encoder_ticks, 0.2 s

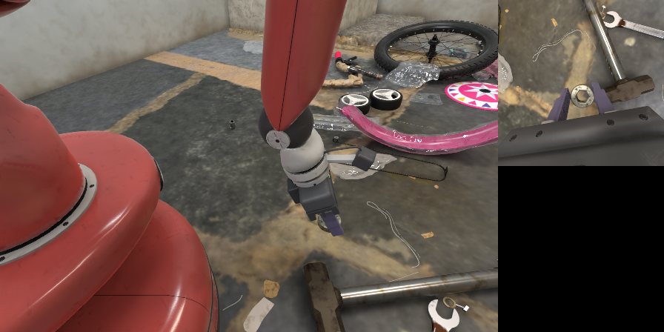R joints 43 54 14 130 -145 31 -19, 414 -237 117, 25 -31 -92, -79 -61 0, 42. Torso joints 32. Camera 87 -365 523, 54 55 -63, 66 -74 -8
2538,2661,2212,3528,399,2405,1832,42,32

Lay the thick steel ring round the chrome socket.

2458,2647,2229,3537,463,2413,1825,31,32
